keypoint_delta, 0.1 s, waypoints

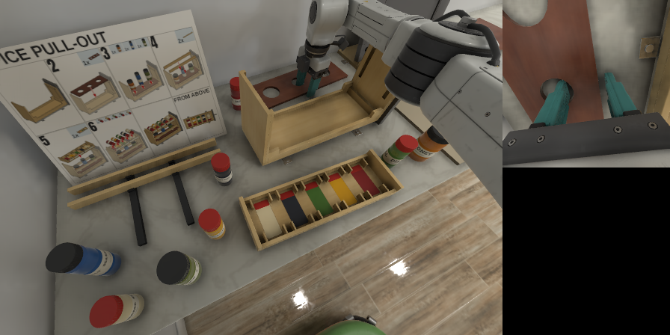R 186 470 587, 0 100 0, 48 0 -88, 52. Base. Head -24 60. Camera 483, 0 87 50, 100 0 0

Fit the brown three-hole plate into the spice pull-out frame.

R500500500513500475486500525 B500500500 E500500
